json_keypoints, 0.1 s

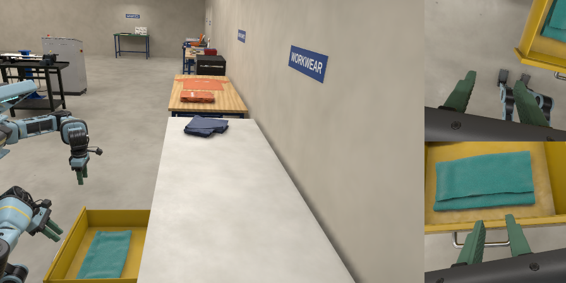R 411 -47 822, 57 6 -82, 11 -99 1, 30. L 414 270 881, 0 1 -100, 0 -100 -1, 54. Base. Camera 874 -981 1614, 10 91 -39, 99 -9 5
{"right": {"points": [341.6, -53.9, 919.6, 407.7, -22.0, 821.5, 413.4, -71.3, 821.8]}, "left": {"points": [414.7, 268.5, 1000.9, 414.2, 232.9, 880.5, 414.4, 306.8, 881.4]}, "base": [0.0, 0.0, 0.000]}

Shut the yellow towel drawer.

{"right": {"points": [322.8, -45.9, 903.0, 397.1, -16.8, 810.8, 402.0, -59.1, 811.2]}, "left": {"points": [415.2, 268.1, 1000.6, 414.6, 232.5, 880.2, 414.8, 306.4, 881.0]}}
